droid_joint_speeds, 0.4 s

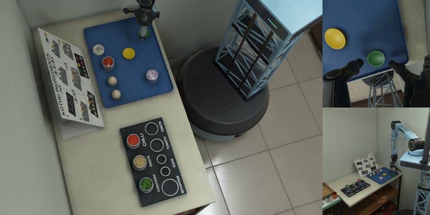R joints 43 68 1 119 3 -9 86, 409 -323 51, 2 -2 -100, -68 -74 0, 70, tips 0 -48 176, 30 125 157, 0 46 178, -30 125 157. Torso joints 825. Camera 1029 518 1702, -25 -26 -93, -81 59 6

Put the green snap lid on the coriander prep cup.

[0.00, 0.11, 0.00, -0.09, 0.01, -0.01, -0.01, 0.53, 0.000, 0.000, 0.000, 0.000, 0.000, 0.000, 0.000, 0.000, 0.000, 0.000, 0.000, 0.000, 0.000]
